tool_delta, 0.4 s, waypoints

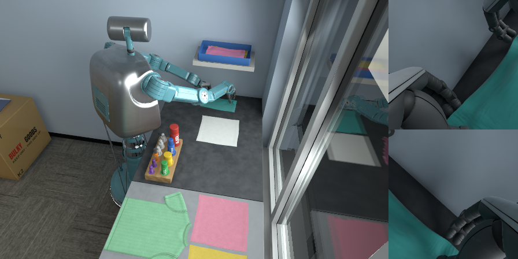R 292 1165 1583, 18 98 3, 39 -10 92, 28, tips 15 25 124, 21 68 125, 5 69 125. L 119 1167 1641, 17 98 -1, -61 10 -78, 28, tips 15 -25 124, 21 -68 125, 4 -69 125. Base. Camera 1193, 1 68 73, 100 -2 0

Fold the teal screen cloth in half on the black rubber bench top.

R498494500501500500499t500499500i500500500m500500500 L504506500499499496499t500500500i500500500m500500501 B500500500
